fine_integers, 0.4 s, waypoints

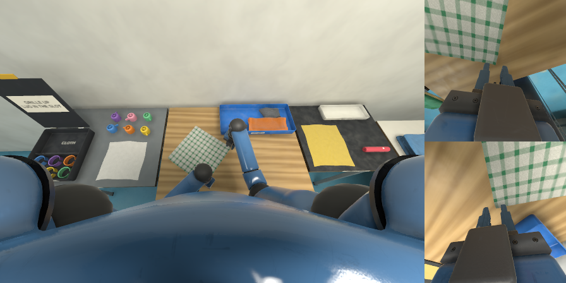R 467 -114 837, 1 2 -100, 57 82 3, 26. L 247 39 836, 2 2 -100, -58 -82 -3, 27. Base. Head 0 63. Camera 93 0 1627, 45 0 -89, 0 -100 0
46670,-11389,83737,9431,29936,415,2606,24737,3915,83566,-29738,9428,-266,2670,0,0,0,-14,10991

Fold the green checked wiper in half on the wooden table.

47075,-10927,79746,9379,29951,407,2606,25111,4346,79575,-29779,9298,-262,2670,5,14,-1,-40,10971
